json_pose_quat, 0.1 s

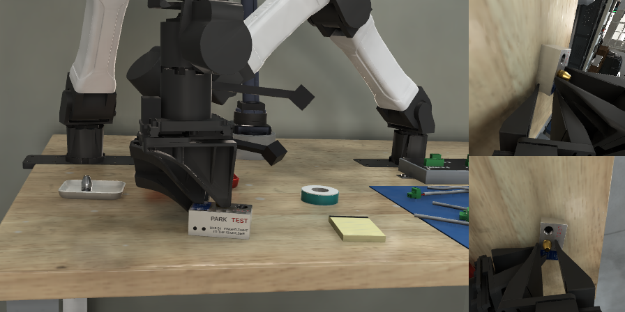R 440 -128 44, 2 2 -100, 100 4 2, 26. L 418 -151 25, 82 -22 -53, 51 -16 85, 25. Camera 1105 -252 226, -96 20 -20, 19 98 5
{"right": {"position": [0.440, -0.128, 0.044], "rotation": [0.002, -0.694, -0.720, -0.015], "gripper": 0.026}, "left": {"position": [0.418, -0.151, 0.025], "rotation": [0.380, 0.699, 0.527, 0.299], "gripper": 0.025}}

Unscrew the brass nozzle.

{"right": {"rotation": [0.002, -0.695, -0.719, -0.014], "gripper": 0.020}, "left": {"gripper": 0.024}}
